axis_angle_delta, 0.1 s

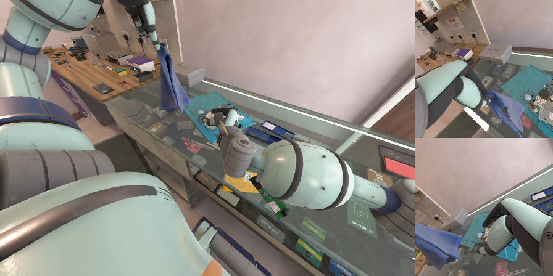R 411 270 139, 15 94 -32, 99 -16 -1, 24, tips 15 20 124, 15 75 126, 7 43 74, -10 40 66. L 403 456 310, 12 -8 -99, -58 -82 0, 0, tips 16 -39 124, 16 -56 124, 6 -45 63, -10 -44 55. Camera 112 49 415, 55 42 -72, 60 -80 -1

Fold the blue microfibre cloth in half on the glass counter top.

right position: 0.0 0.0 0.1; gripper: 2.4; thumb: 0.0 0.0 0.0; index: 0.0 0.0 0.0; middle: 0.0 0.0 0.0; ring: 0.0 0.0 0.0
left position: -0.2 -0.4 0.4; rotation: -0.01 0.02 1.00 5.1; thumb: 0.1 -1.4 -0.5; index: 0.2 1.4 -0.6; middle: 0.0 0.0 0.0; ring: 0.0 0.1 0.0
